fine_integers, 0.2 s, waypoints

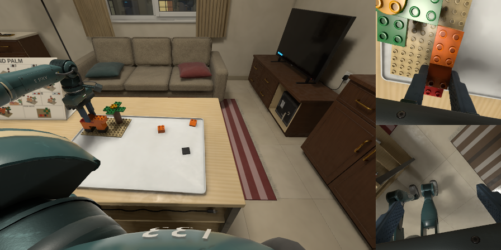R 391 -280 272, 0 0 -100, 0 -100 0, 110. L 328 675 90, 0 0 -100, -90 -44 0, 31. Base. Head 31 41. Camera 101 42 495, 65 39 -66, 51 -86 0
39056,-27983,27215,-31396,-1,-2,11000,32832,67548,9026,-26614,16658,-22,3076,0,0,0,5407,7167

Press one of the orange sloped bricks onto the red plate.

39154,-27859,27265,-31411,-1,3,11000,32876,67461,8825,-26654,16679,5,4576,-12,2,3,5390,7166
